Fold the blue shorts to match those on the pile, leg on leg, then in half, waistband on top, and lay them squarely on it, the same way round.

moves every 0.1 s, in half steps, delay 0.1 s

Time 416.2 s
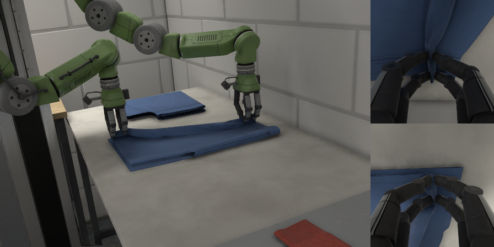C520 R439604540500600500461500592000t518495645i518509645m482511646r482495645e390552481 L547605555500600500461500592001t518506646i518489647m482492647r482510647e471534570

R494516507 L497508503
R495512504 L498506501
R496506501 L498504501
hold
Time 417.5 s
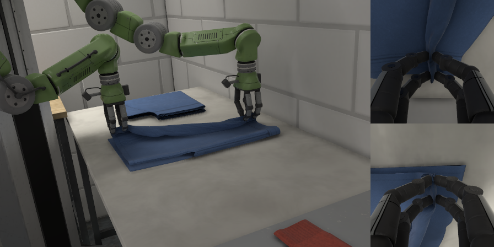C520 R441596535500600501461499592000t518495645i518509645m482511646r482495645e388549480 L547601553500600500461500592001t518506646i518489647m482492647r482510647e472533569

R512452464 L504472483
R515450460 L506472481
R516452458 L506472481
R517456453 L505474479
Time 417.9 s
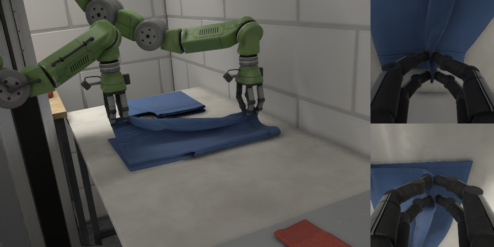C520 R445586527500600501461499592000t518495645i518509645m482511646r482495645e386545480 L549596549500600500461500592001t518506646i518489647m482492647r482510647e474530567

R518458451 L507474478
R519462448 L506474476
R518466446 L506476476
R520470446 L506478476
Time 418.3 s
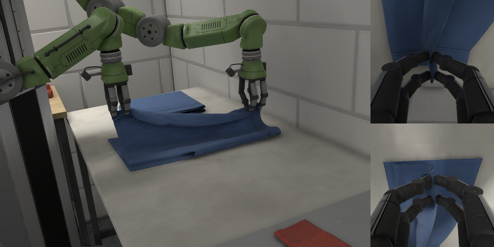C520 R449578516500600501461499592000t518495645i518509645m482511646r482495645e384539481 L550591544500600500461500592001t518506646i518489647m482492647r482510647e476527565

R521472447 L507482478
R519476448 L507482478
R516480451 L507486478
R516484456 L506486481
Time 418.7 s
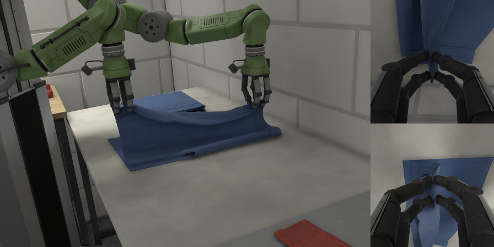C520 R453573505500600501461499592000t518495645i518509645m482511646r482495645e383535482 L552588540500600500461500592001t518506646i518489647m482492647r482510647e478523562

R515488460 L504488483
R513490465 L503490486
R509492471 L502492489
R503496484 L500494494
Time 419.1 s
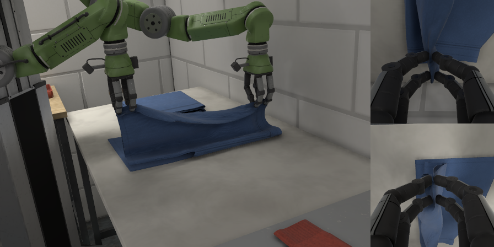C520 R456571498500600501461499592000t518495645i518509645m482511646r482495645e384533484 L554586536500600500461500592001t518506646i518489647m482492647r482510647e480521560

hold
hold
R498498501
hold
